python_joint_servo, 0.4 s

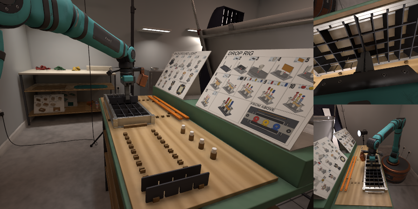R joints -39 15 90 -2 74 49, 647 464 83, 4 -1 -100, 18 98 0, 2. Camera 314 -360 299, 52 81 -27, 85 -53 5
arm.servo_j([-0.678, 0.260, 1.563, -0.030, 1.290, 0.862])
arm.gripper.move(0.002)

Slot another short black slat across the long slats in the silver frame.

arm.servo_j([-0.666, 0.278, 1.568, 0.003, 1.294, 0.842])
arm.gripper.move(0.000)
